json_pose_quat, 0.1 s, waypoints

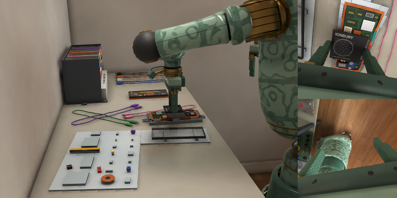R 380 -255 890, -1 0 -100, 0 -100 0, 110. L 459 198 823, -1 1 -100, 81 -58 -1, 71. Base. Camera -504 1121 1285, 73 -61 -31, -65 -76 -3
{"right": {"position": [0.380, -0.255, 0.890], "rotation": [0.001, 1.000, 0.000, -0.006], "gripper": 0.110}, "left": {"position": [0.459, 0.198, 0.823], "rotation": [0.004, -0.889, -0.458, 0.001], "gripper": 0.071}, "base": [0.000, 0.000, 0.000]}

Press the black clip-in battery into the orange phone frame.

{"right": {"position": [0.380, -0.254, 0.891], "rotation": [0.000, 1.000, 0.000, 0.000]}, "left": {"position": [0.463, 0.184, 0.818], "rotation": [0.002, -0.890, -0.457, 0.001], "gripper": 0.062}, "base": [0.000, 0.000, -0.001]}
